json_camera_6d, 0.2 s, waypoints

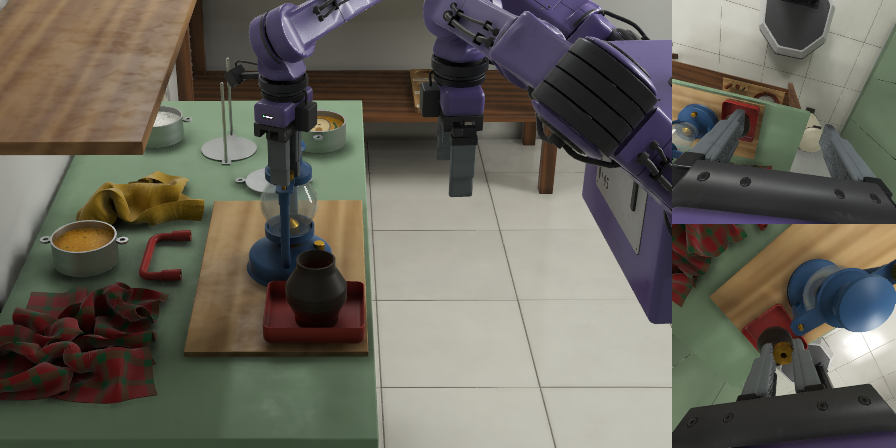R -74 -76 1646, 0 87 49, 41 -44 79, 23. L 151 -71 1435, 0 87 49, 6 49 -87, 94. Base. Camera 972, 0 -87 -49
{"right": {"position": [-0.074, -0.076, 1.646], "rotation": [-0.910, -0.205, 0.360, 0.414, -0.444, 0.794], "gripper": 0.023}, "left": {"position": [0.151, -0.071, 1.435], "rotation": [0.998, -0.033, 0.052, 0.061, 0.489, -0.870], "gripper": 0.094}, "base": [0.000, 0.000, 0.000]}

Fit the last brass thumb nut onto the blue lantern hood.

{"right": {"position": [-0.078, -0.105, 1.660], "rotation": [-1.000, 0.012, -0.017, -0.021, -0.493, 0.870], "gripper": 0.000}, "left": {"position": [0.152, -0.072, 1.435], "rotation": [0.998, -0.033, 0.052, 0.061, 0.489, -0.870], "gripper": 0.094}, "base": [0.000, 0.000, 0.000]}
